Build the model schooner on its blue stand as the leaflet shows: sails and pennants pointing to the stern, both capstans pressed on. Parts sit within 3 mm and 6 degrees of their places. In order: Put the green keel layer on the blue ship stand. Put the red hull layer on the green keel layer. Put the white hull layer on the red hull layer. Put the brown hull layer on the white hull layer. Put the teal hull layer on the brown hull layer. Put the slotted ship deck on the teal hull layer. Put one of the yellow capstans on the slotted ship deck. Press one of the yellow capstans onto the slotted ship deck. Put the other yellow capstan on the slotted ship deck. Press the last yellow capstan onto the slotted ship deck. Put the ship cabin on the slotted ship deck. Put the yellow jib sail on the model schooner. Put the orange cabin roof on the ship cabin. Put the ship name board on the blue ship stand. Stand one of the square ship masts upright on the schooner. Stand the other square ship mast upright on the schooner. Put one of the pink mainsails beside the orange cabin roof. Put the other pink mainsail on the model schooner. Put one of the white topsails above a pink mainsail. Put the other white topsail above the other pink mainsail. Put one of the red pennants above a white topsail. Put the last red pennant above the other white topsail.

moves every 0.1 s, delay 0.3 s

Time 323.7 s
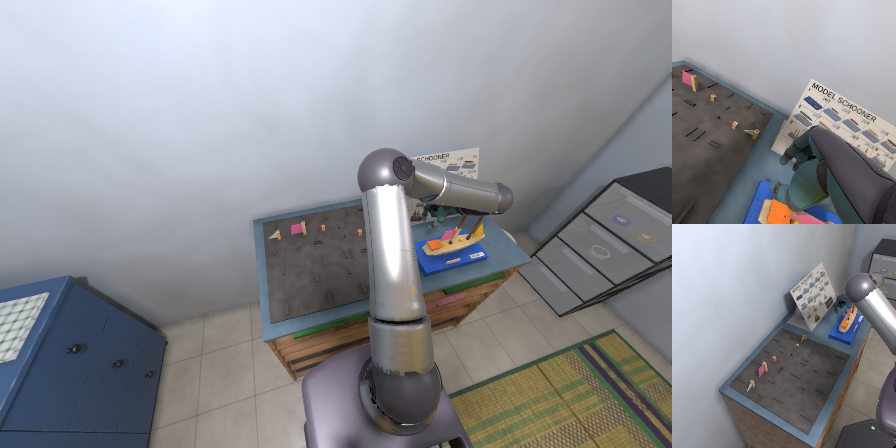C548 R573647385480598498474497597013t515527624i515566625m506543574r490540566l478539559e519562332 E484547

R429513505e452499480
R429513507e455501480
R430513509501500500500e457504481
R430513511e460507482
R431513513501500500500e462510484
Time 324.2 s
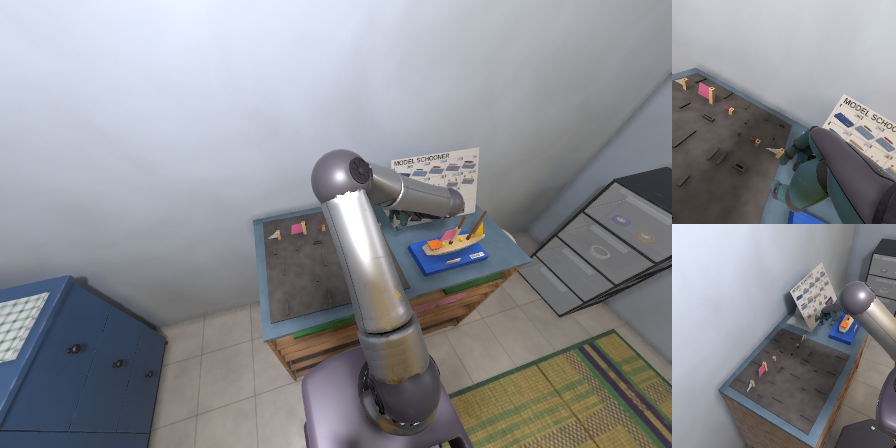C548 R545652387481598498474497597013t515527624i515566625m506544574r490540566l479539559e500558322 E484547

R432513515e464512485
R432512517e466515487
R432512519e468518490
R433513521e469520493
R434513523501501500500e471523496
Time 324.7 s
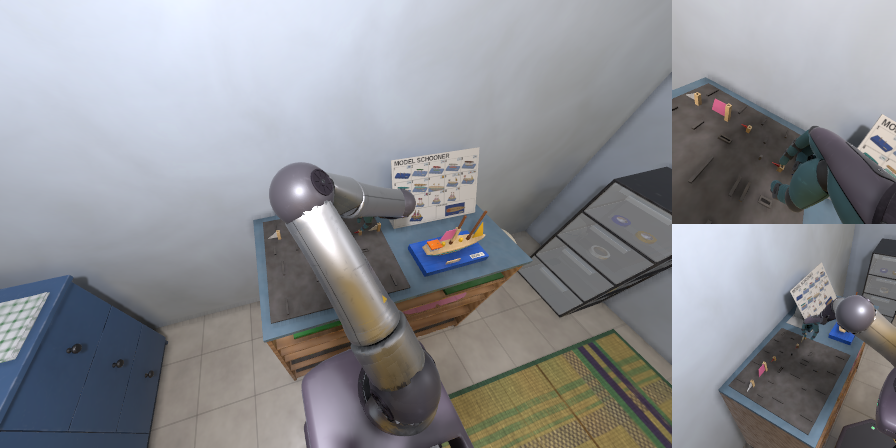C548 R517657393481598499475496597013t515527624i515566625m506544574r490540566l479539559e486559313 E484547

R435513525
R436512527
R437512529501500500500
R437512531e480534509
R440513532501500499500e481538512
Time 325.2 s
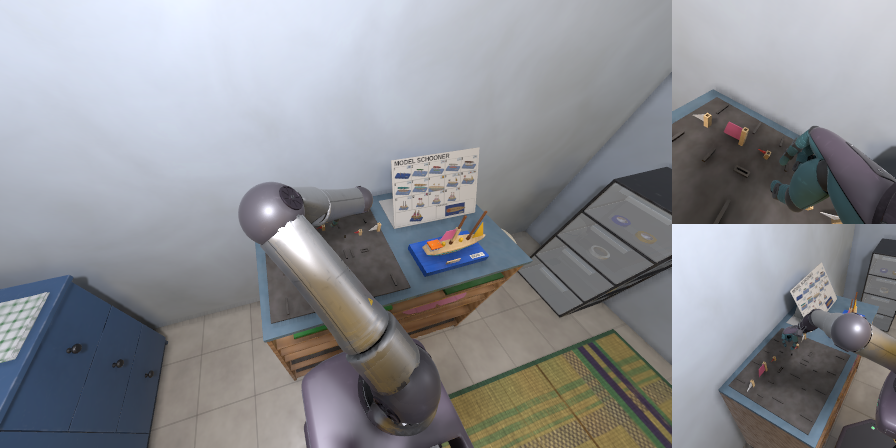C548 R491662402481598499475496597013t515527624i515566625m506544574r490540566l479539559e475565309 E484547

R449517528e484539515
R462521521e488537517
R478522513
R490520506
R497515502
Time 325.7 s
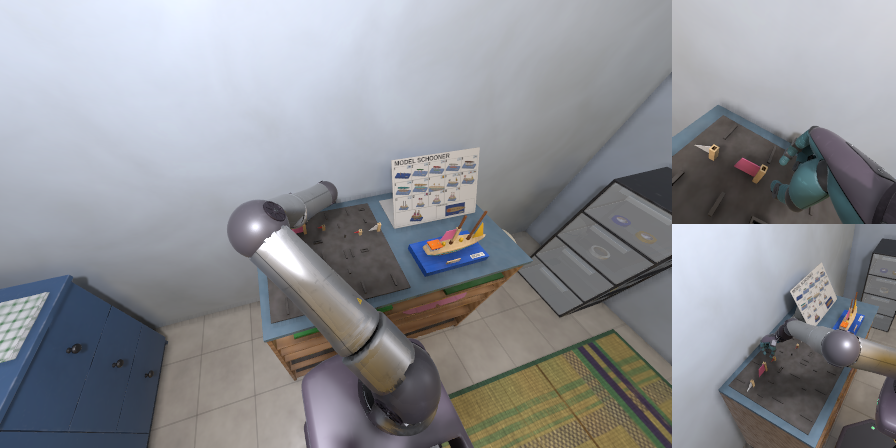C548 R469668414482598499475496597013t515527624i515566625m506544574r490540566l479539559e469575311 E484547

R501510499
R501506499
R502504498
hold
hold
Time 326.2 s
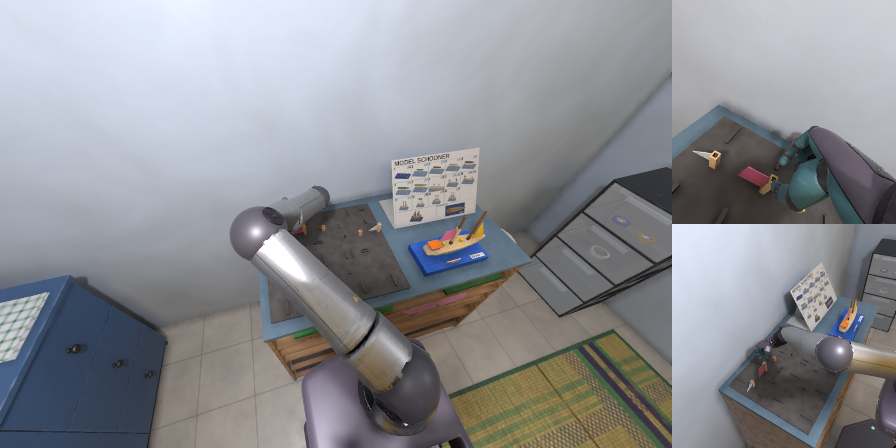C548 R466674416482598500475496597013t515527624i515566625m506544574r490540566l479539559e467580313 E484547

hold
R502508499501500501500
R503514499
R503520499
R503520499
R502517499
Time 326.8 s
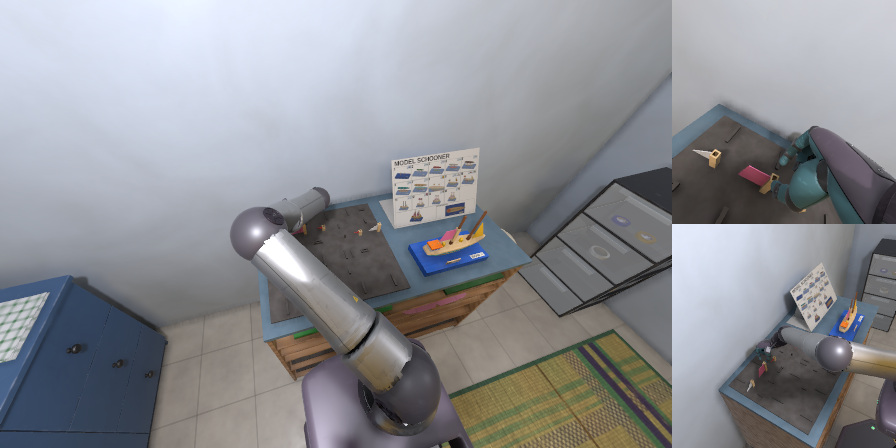C548 R466675416482598500475495597013t515527624i515566625m506544574r490540566l479539559e468581314 E484547

R502513498
hold
hold
hold
hold
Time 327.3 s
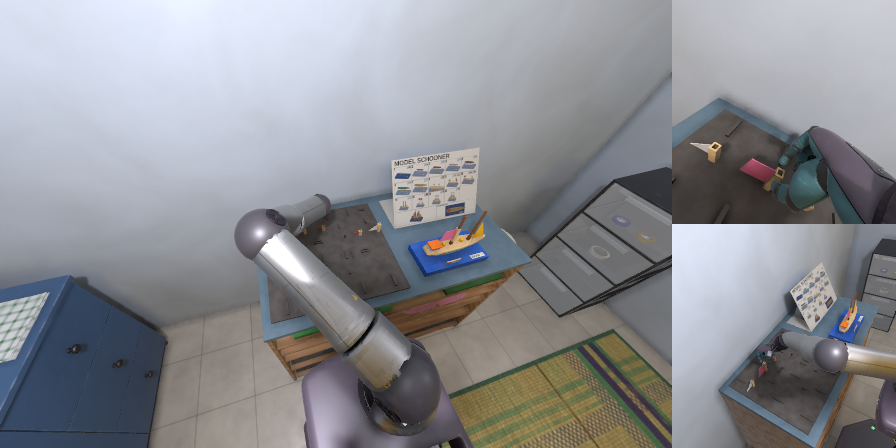C548 R466682416481598500475495597013t515527624i515566625m506544574r490540566l479539559e467584315 E484547

Rt500504500i500495500
hold
Ri500495500
Rt500503500i500494500
Rt500503500
hold
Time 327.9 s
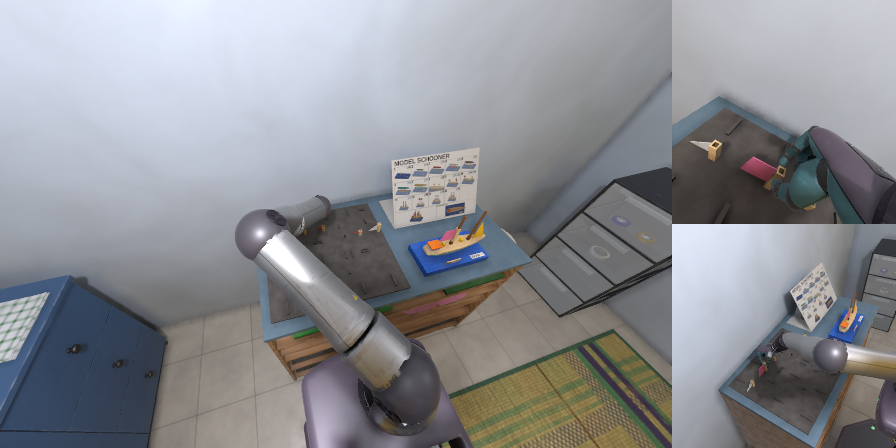C548 R466682416481598501475495597008t515530624i515562626m506544574r490540566l479539559e467584316 E484547

hold
Rt500505499i501493498
Rt501511497i502486495m500500497r500500497l500500498
Rt502516495i503482493
R501497499t502516494i503484493m500500497r500500497l501500497
R501491498t502517494i503484493m500500497r500500497e500507504
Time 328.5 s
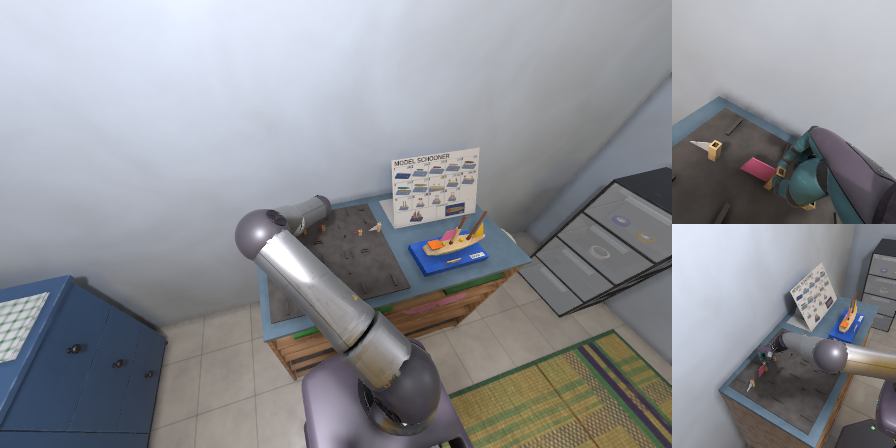C548 R466682416481598501475495597003t515533624i516557626m506544574r490540566l479539559e467584316 E484547

R501483498i503484494m500500497l501501498
R501476498m500500497r500500497l500500498
R506473498
R513474497i502483493m500500497r500501497l500500498
R527476496
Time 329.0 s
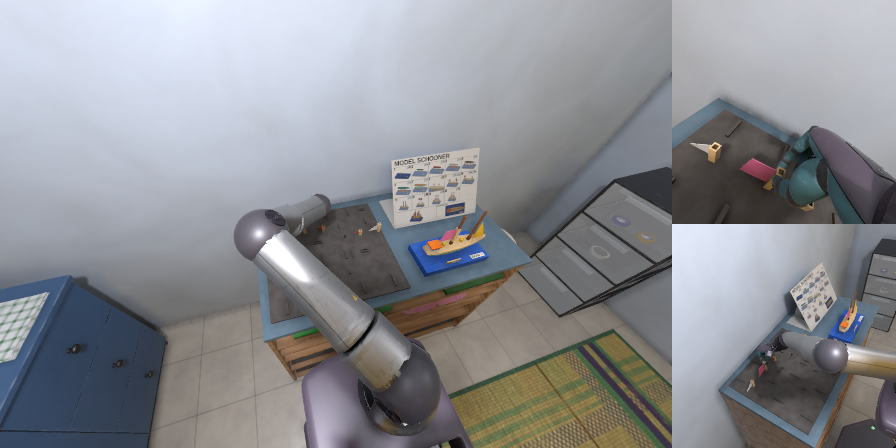C548 R466679416481598501475495597001t515534624i517556625m506544569r490540561l479540555e467582314 E484547

R544478493e514491510
R558478492m500500497r500501498l500501498e519490514
R567477490e523489517
R570477490e526489519
R571477490m500501499r499501499l500501499e528490520
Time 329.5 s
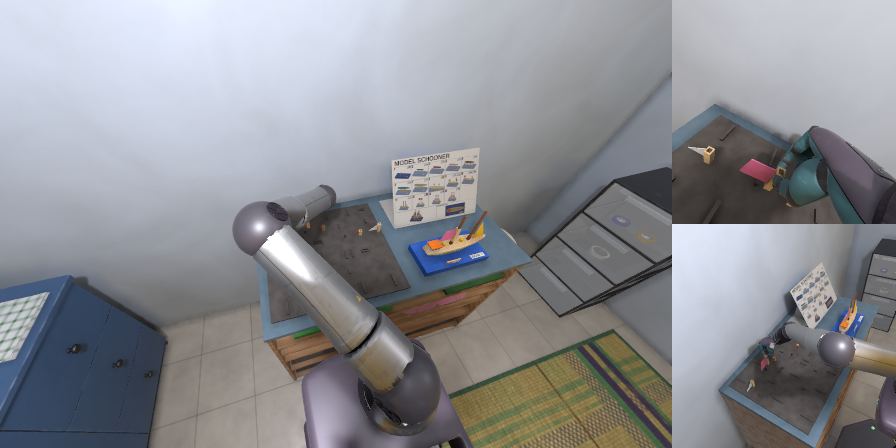C548 R475669415481598501475495597001t515534624i516556625m506544566r490541558l479540553e472575313 E484547

R571477490500499501500e529492521
R571478489e531494522
R572477489e532495522
R572478489e533497522
R572477489e534498522
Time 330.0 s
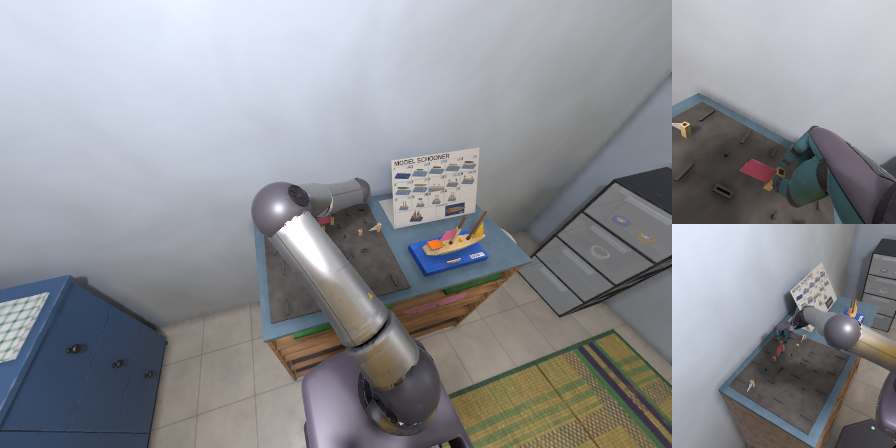C548 R501660411481598501475494597002t515534624i516556625m506545563r490542556l478542551e482567318 E484547

R571478489e536499522
R571477490e537501523
R571477490e539503523
R571477490499500501500e540505523
R571478489e542506522
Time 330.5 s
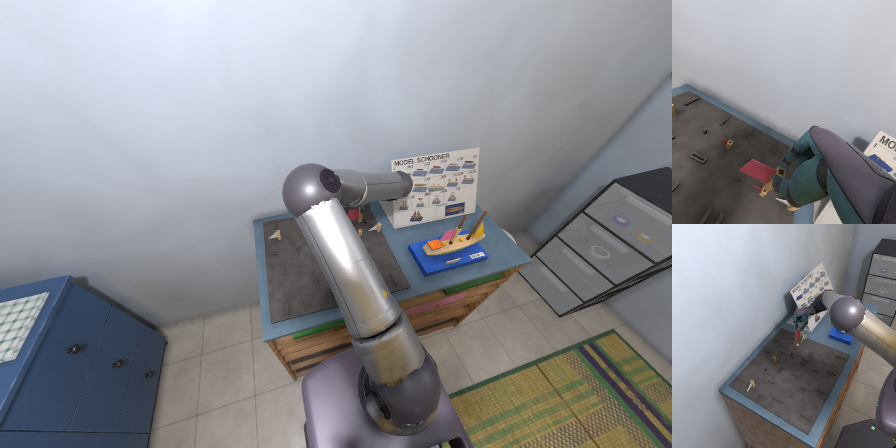C548 R529651408480598501475494597002t515534624i516556625m506545563r489542556l478542551e495563324 E484547

R571477489e544507521
R571477489e546508519
R571477489500499500500e548510518
R570478489e549512517
R570478489e551513516
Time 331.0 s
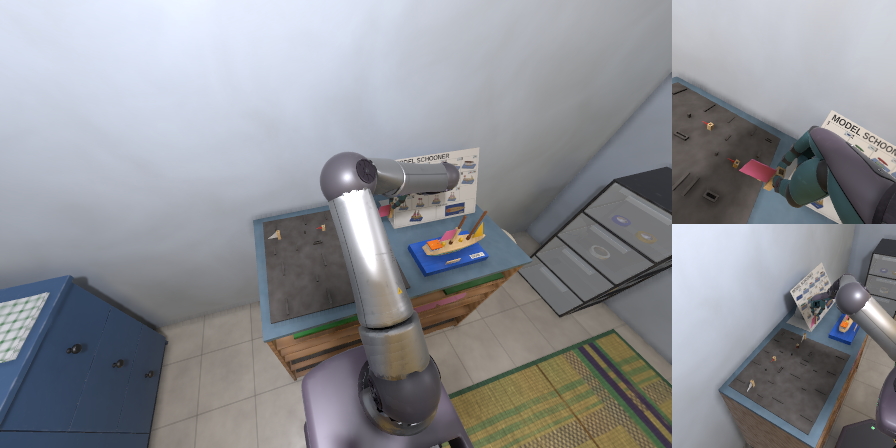C548 R556642404479598500474495597002t515534624i516556625m506545563r489542556l478542551e512563330 E484547

R570478489e553514513
R571478489e556516511
R570478489500500501500e559518508
R570477489e561520505
R570478489e564521501
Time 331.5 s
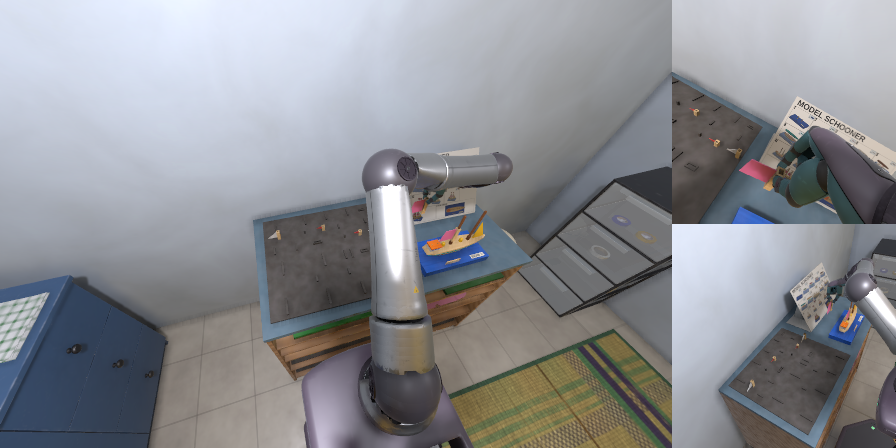C548 R584633401479598500474495596002t515534624i516556625m506545563r489542556l478542551e532565335 E484547

R570478488e566524497
R570478488
R564483489t503516495r500501500
R556493490
R541504492
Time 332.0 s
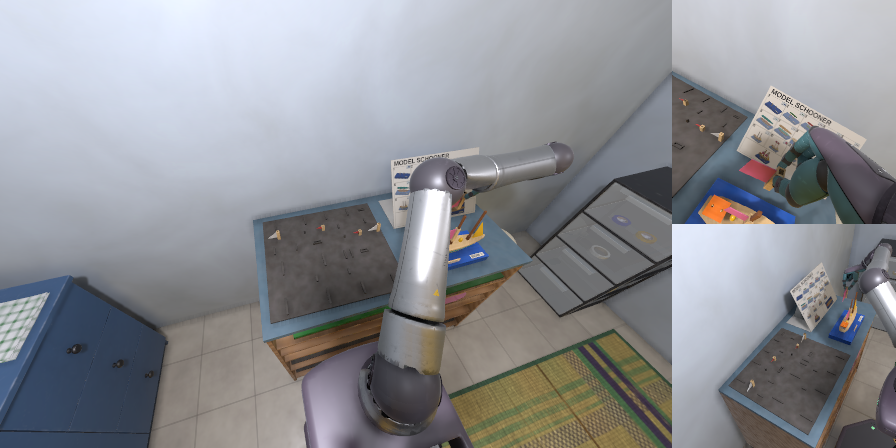C548 R612624398478598499473495596002t515534624i516556625m506545563r489542556l478542551e557571334 E484547

R523512494
R510514496
R502510498500500500500
hold
hold
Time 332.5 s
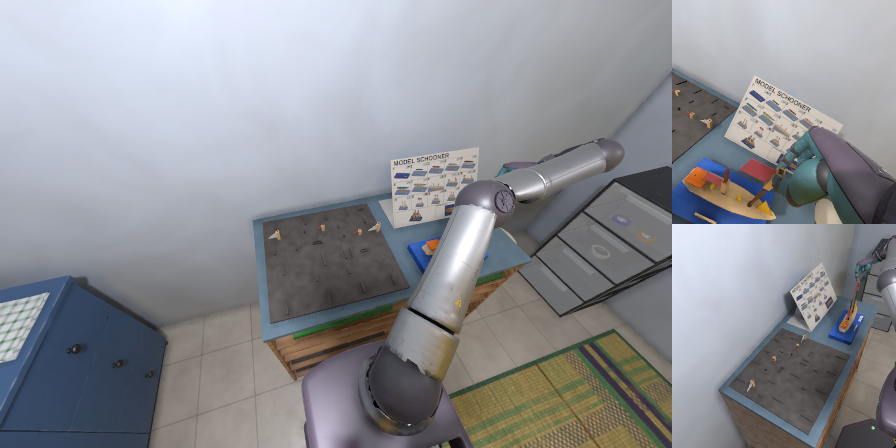C548 R630623395478598499473495596002t515533624i516556625m506545563r490543556l478542551e573579329 E484547

hold
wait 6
R497501498
R496502498
R496502498
hold
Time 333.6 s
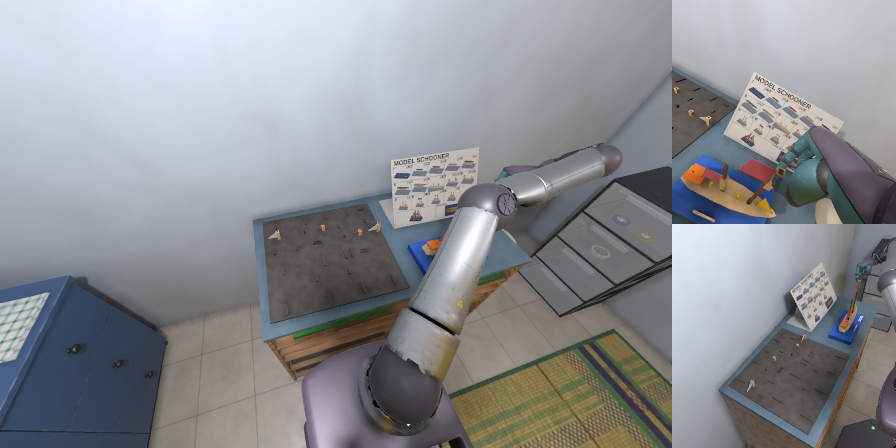C548 R630625395478598499473495596002t515533624i516556625m506545563r490543556l478542551e574579329 E484547

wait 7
R499501498500501500500
hold
R499502498499501501500
R499503498
R499504498
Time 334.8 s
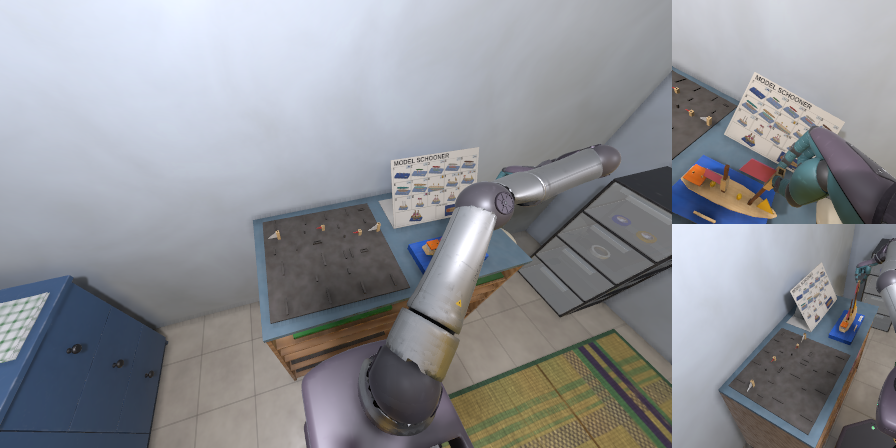C548 R630625395478598499474495596002t515533624i516556625m506545563r490543556l478542551e573579330 E484547

R499505498500500500500
hold
hold
hold
hold
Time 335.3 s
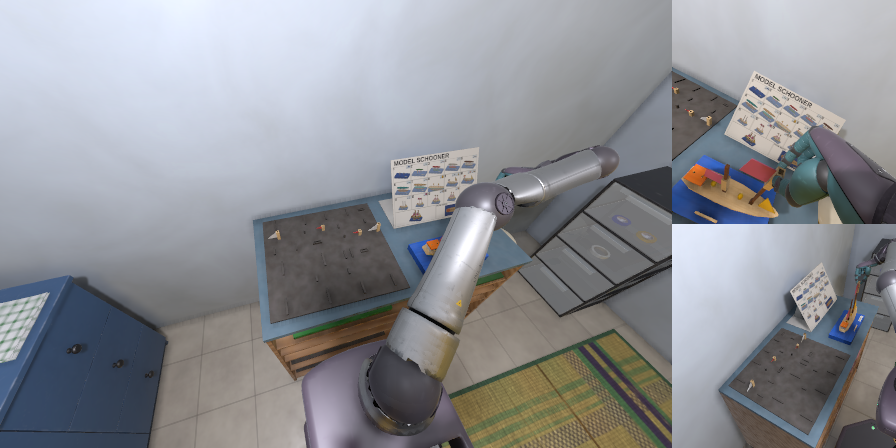C548 R630626395477597498474496597002t515533624i516556625m506545563r490543556l478542551e573580330 E484547

R499510498
R499520498
R498531498e496517511
R498538498e495519512
R498542498e496522513
R499543497
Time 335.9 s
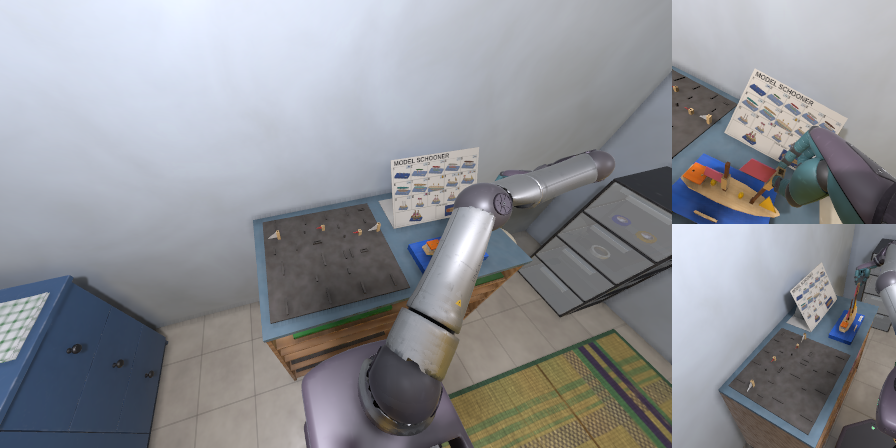C548 R630631395477597499474495597002t515533624i516556625m506545563r490543556l478542551e573581331 E484547

R499544497
R499543497
R499540498501500499500
R499536498
R499528498
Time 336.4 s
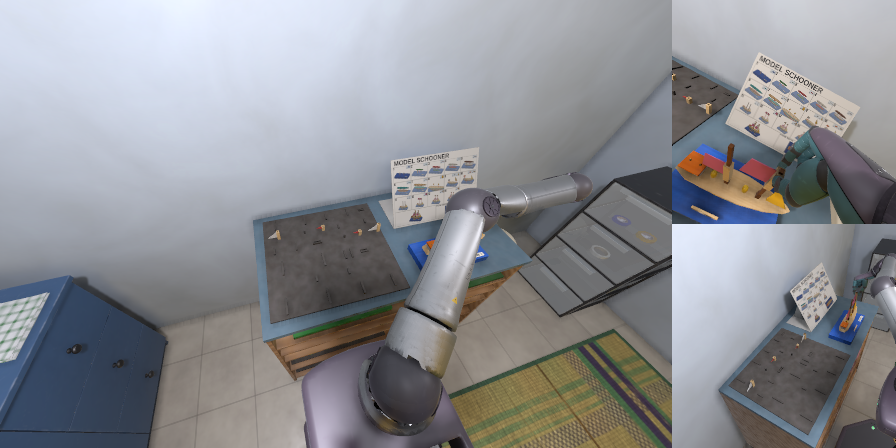C548 R630648395477597499474495597002t515533624i516556625m506545563r490543556l478542551e572587334 E484547

R499520498
R499512498
hold
hold
Rt503517494i503484494
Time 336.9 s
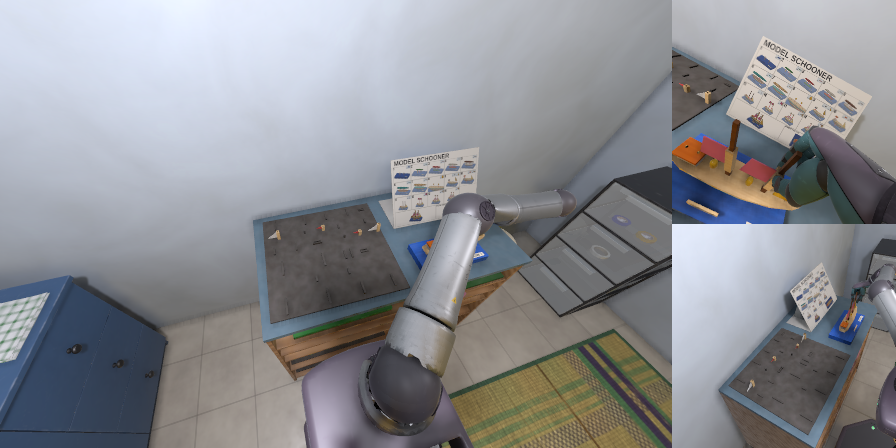C548 R630659395478598499474495597002t515533624i516556625m506545563r490543556l478542551e572591336 E484547

hold
hold
Rt501509498i501492497
R499499499t500499500i499500500
R499498499t500497500i499502500
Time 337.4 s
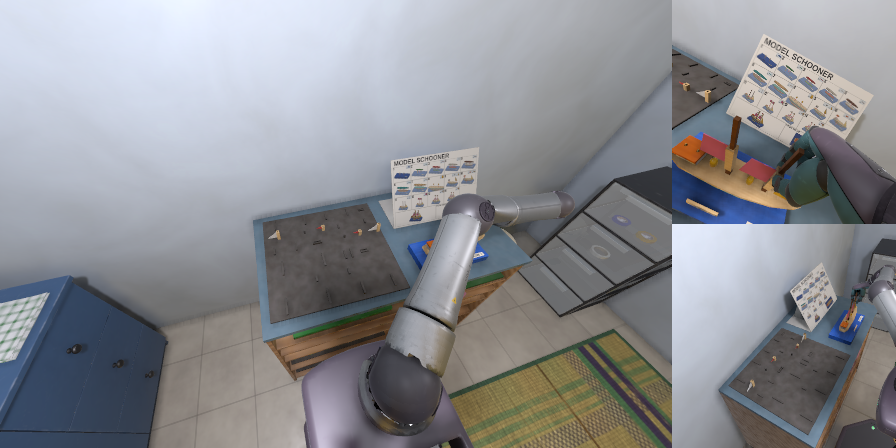C548 R630659395478598499474495597002t516534624i517556626m506545563r490543556l478542551e572592336 E484547

R499495498t500496500i499504500e498506503
R499486498t500493500i499510499m500500502r500499502l500499501e498502502
R499474498m500501504r500500504l501497503e497497501
R499457498t500499500i500506500m500499504r500499505l500499504
R496445499i500501500m500498507r501497505l501499503
